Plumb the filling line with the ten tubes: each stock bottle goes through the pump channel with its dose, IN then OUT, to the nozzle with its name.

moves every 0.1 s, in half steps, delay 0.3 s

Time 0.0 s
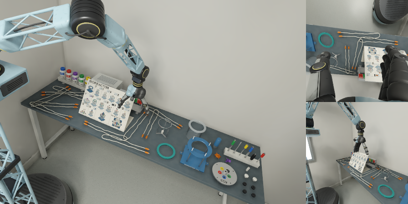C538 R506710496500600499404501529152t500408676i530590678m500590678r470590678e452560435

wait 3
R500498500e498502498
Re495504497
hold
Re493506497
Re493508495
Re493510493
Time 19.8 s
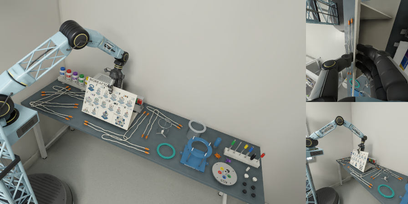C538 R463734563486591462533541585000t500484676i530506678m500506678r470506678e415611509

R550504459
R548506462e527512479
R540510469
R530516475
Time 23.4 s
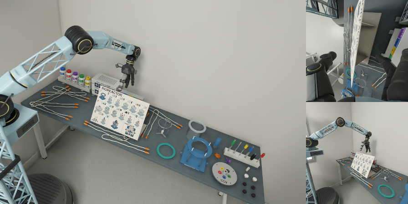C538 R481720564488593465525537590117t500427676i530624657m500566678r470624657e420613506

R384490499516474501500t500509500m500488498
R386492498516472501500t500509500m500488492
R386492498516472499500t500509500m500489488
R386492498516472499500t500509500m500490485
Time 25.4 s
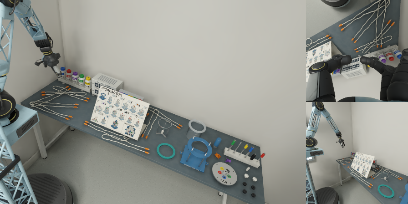C538 R359713564516597518431498572020t500475658i530624657m500518660r470624657e355560475

R455498499503488495500t500501500i500501500m500499500r500501500
R478498500t500502499i500499500m500498499r500500501
Rt500502500i500501499m500503501r500501499
Rm500502501
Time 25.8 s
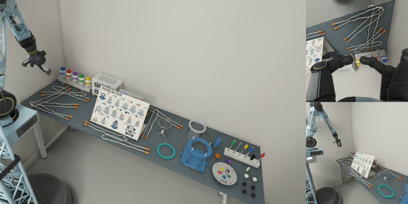C538 R342712564520595525421500562017t500478658i530624657m500518660r470624657e346559474

Ri500505496r500501499
R503504504500496500500i500504496
R514516512496486499500i500502498
R528528522491474495500e537516541
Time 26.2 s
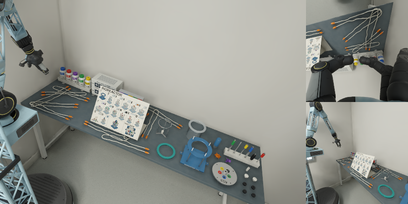C538 R338712564520594527419500559014t500479657i530622660m500517660r470625657e345559474

R539542530487464494500
R547550537485454492500
R551560542483444493500
R558566547481438493500
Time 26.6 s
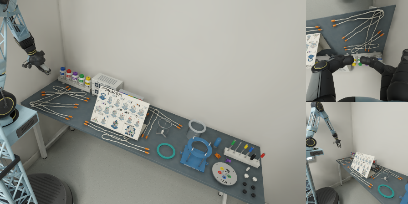C538 R341715566519595526413504550014t500480658i530625656m500517660r470625657e349561478

R563568549481436493500
R563568549483436495500
R561566549485436494500
R561566549485434496500
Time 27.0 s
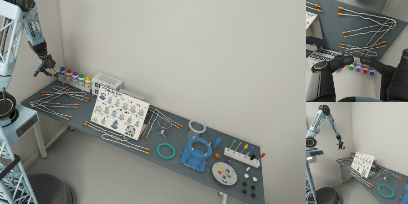C538 R350726574516597521402512518014t500480658i530625656m500517660r470625657e365570494

R561568549486434498500
R561568549486434498500e600596541
R560566547486436500500
R558566547488438502500
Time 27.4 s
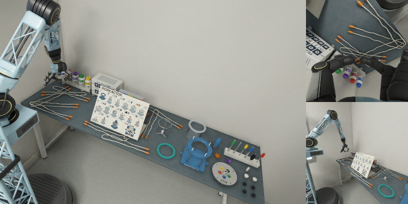C538 R365742585511599512409515462014t500480658i530625656m500517660r470625657e385586508

R558566547490438502500
R556564548490436502500
R556564546490436504500
R558564545491438506500
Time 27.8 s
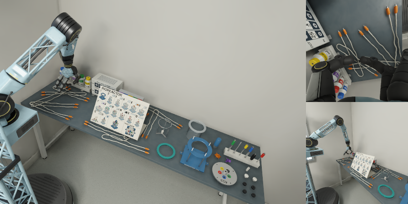C538 R378757596506600505437508423014t500480658i530625656m500517660r470625657e406608516

R551560542493444505500
R544554535495452505500
R530546525496464503500
R521538517498476502500e512552510
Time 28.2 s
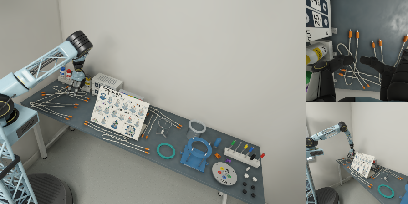C538 R390770605502600498479499402014t500480658i530625656m500517660r470625657e419630521

R510522509e507528505
R502508502e502508502
R500498500502500498500
hold
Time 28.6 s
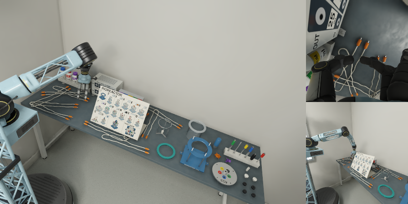C538 R397780611500600494505494400014t500480658i530625656m500517660r470625657e423646524

R500502500
R498514498500506500500
R493530497500512500500
R491544497500516500500
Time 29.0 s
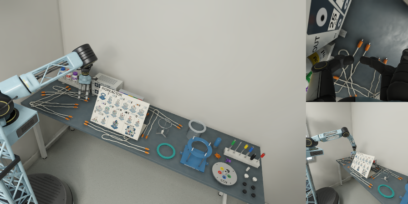C538 R398782612500600495508495400014t500480658i530625657m500517660r470625657e423647524

R489552498500518500500
R491550497500512500500
R495544497500506498500
R500534498
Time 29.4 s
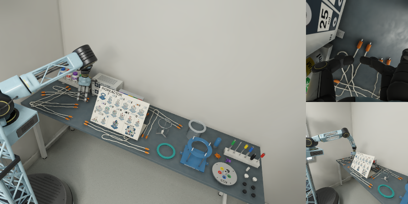C538 R397788611500600495501495400014t500480658i530625657m500517660r470625657e422650526

R500526498t500501500m500499500
R500514500t500505500m500495500e504514499
R500508500
Rt500501500m500499500
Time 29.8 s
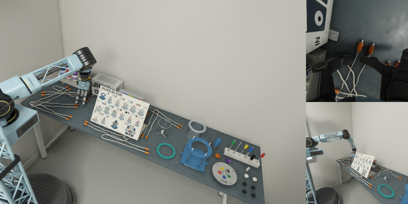C538 R396797611500600494494494400014t500480658i530625657m500517660r470625657e421655529

R500502500t500501499i500498502m500497498r500498502
Rt500503499i500493506m500495497r500493506
Rt500504498i500493506m500493496r500493506
Ri500493506r500492506
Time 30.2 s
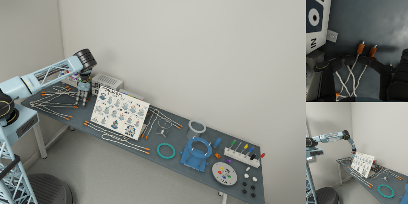C538 R396799611500600494494494400007t500483657i530625657m500513660r470625657e421657529

Rt500504499i500492506m500496499r500492506
Ri500492506r500492506
R501502496i500492506m500496499r500492506
R504502487502500502500i500492505m500497499
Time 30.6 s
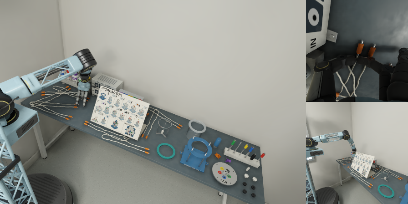C538 R396799611500600494495494400000t500485656i530619662m500509657r470620661e421657529

R513502480i500493504m500498500r500492506
R520502474t500502500i500498501m500499501r500492505
R527502469t500501500i500498501m500500501r500494504
R535504464502502500500i500500499r500498501
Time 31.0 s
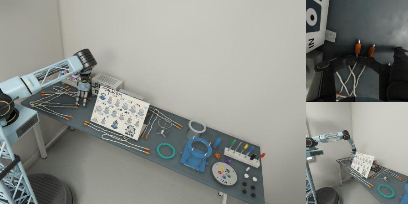C538 R396799610500600494495494400000t500486657i530610669m500509658r470615664e422657528

R538504459502512500500i500503498r500502498
R536504460502522500500i500506496r500505496
R530504461502526502500t500501500i500507495m500500501r500507495
R530502461500528500500i500506496r500507495
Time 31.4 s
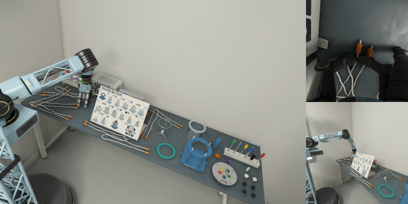C538 R401799604500600494494494400000t500486658i530607670m500509659r470608670e425654524

R526502461500530500500i500505496m500501501r500506496e520486472
R523502464500530500500i500505497r500505497
R521502464500528500500i500503497
R517502469500526500500r500502498
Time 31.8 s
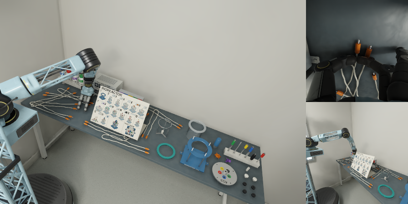C538 R408799595499600494476494403000t500486658i530614665m500509659r470614665e429650519

R514502473500524500500i500502498r500501499
R513502478500518500500
R510502486500512500500t500499500i500509492m500501501r500502499
R503500493t500497500i500508493m500504501r500503498
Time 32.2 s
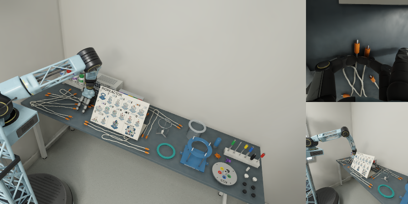C538 R411799589498600495458494409000t500486658i530619662m500509659r470619662e432647515

R500496498t500495500i500508493m500507501r500504497
R500490498t500495500i500505496m500508501r500503497
R500476500i500505496m500507501
R500460500i500502498m500503500r500502498
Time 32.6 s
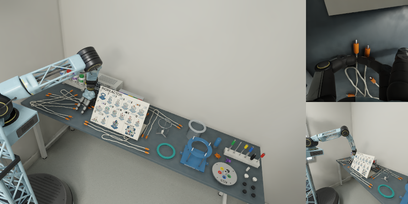C538 R413799586497600495448494415000t500486658i530618663m500509659r470621660e432645513

R500444500r500504496
R502436500
R502448500i500502498
R500476500
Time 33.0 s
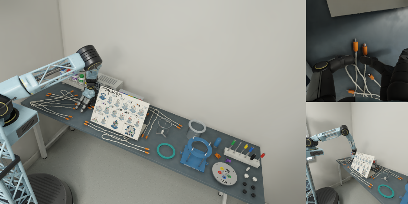C538 R413796586497600495448494415013t500481658i530624657m500517660r470622660e432641511

hold
hold
R498500500500502500500e504506497
R489500506500514500500
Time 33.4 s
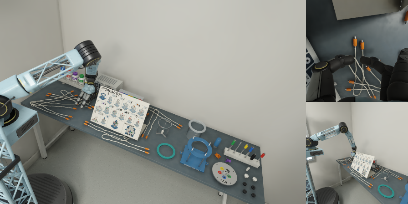C538 R414784585497600495448495415014t500481658i530623659m500518660r470622660e431634508

R478500512500526500500
R467496520500540498500
R461496523502550498500
R454496528502560498500
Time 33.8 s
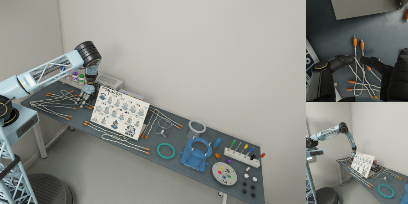C538 R413785586497600495444494417014t500481658i530623659m500518660r470622660e432635508

R448496531500568498500
R445496533500572498500
R445496533502572500500e446480541
R446496531502572500500e447482537
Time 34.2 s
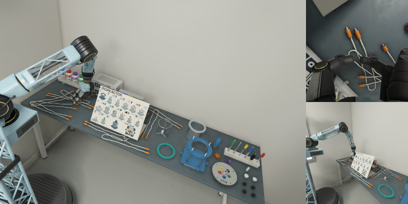C538 R405784591497600498419496442014t500481658i530623659m500518660r470622660e424631515

R446496531500570500500
R445494533500570502500
R445494533500572502500
R446496531500572502500
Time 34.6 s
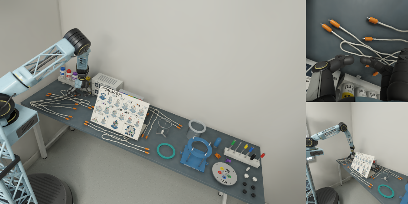C538 R393783598496600500400497492014t500481658i530623659m500518660r470622660e412627525

R446496531500570502500
R450496528500562502500
R457498523500552502500
R469502519500540502500
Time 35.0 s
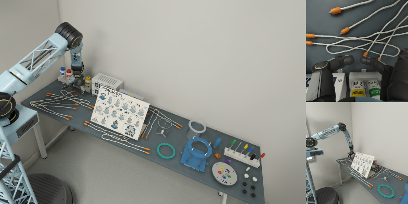C538 R381782605496600503411495544014t500481658i530623659m500518660r470622660e398623533

R478504514500530502500
R487504506502516500500
R496502501
R500500500500500500500
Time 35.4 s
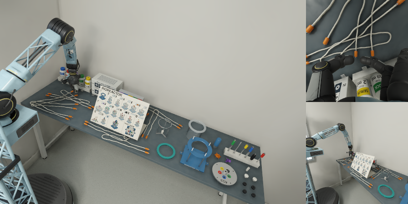C538 R373782610496600505433494574014t500481658i530623659m500518660r470622660e386621538

hold
hold
R502514498500494500500
R505530495500488500500
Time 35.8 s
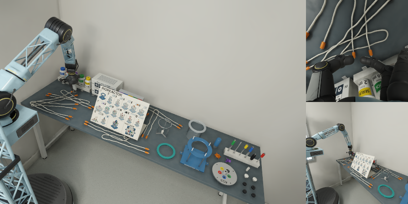C538 R370782612496600506441493581014t500481658i530623659m500518660r470622660e384621539

R509544494500484500500
R510548496500482500500
R506544497
R502538500502496502500
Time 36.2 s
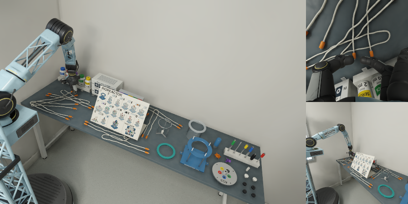C538 R371786611496600505438493578014t500481658i530623659m500518660r470622660e385624540

R500530498
R502520498t500502500i500502498m500498500r500503497
R500510500t500505500m500495500
R498506500
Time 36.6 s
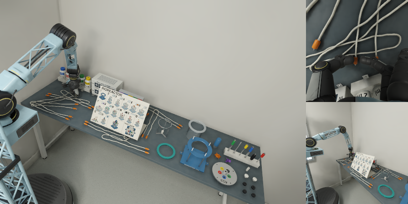C538 R372795611495600505432493573014t500481658i530623659m500518660r470622660e387631543

R500502500t500504500m500495500
Rt500504500m500495500
Rm500495500
Rt500504500m500495500
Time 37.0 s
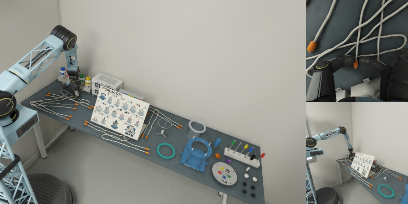C538 R372798611495600505431492572007t500484658i530622659m500514660r470621660e388634544

Rt500501499m500498499r500503497
Rt500504497i500500499m500494496r500501499
Rt500507496i500496503m500489494r500497502
Rt500508496i500493506m500488493r500494505
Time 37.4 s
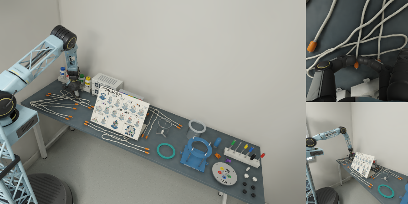C538 R372798611495600505432492572001t500486658i530622660m500510661r470621660e388633544

Rt500505497i500495504m500492496r500494504
Rt500503499i500499501m500496498r500499501
Ri500502499r500502498
R500492500i500504497r500502499
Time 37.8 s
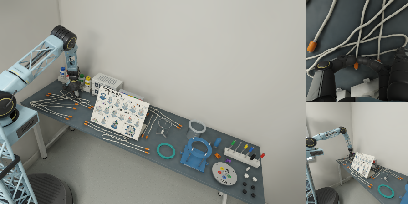C538 R372798611495600505432492572000t500487658i530615665m500508660r470615665e388633544

R500478500t500503498i500505496r500504497
R500460500r500506495
R500446500i500503497
R500456500r500503497
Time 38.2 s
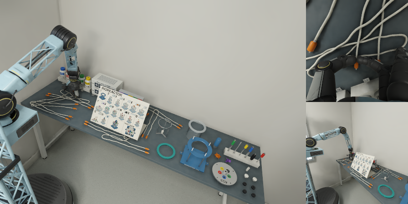C538 R372798611495600505432492572000t500487658i530615665m500509660r470613666e388633544

R500480500r500500499
Rr500499501
hold
hold
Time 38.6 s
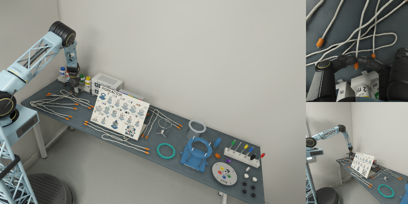C538 R372788611495600506432492572000t500487658i530616664m500509660r470619662e388626540

R512490498500496500500
R526478498504490499500r500500499
R550476494508484501500
R571484488512478500500r500500499
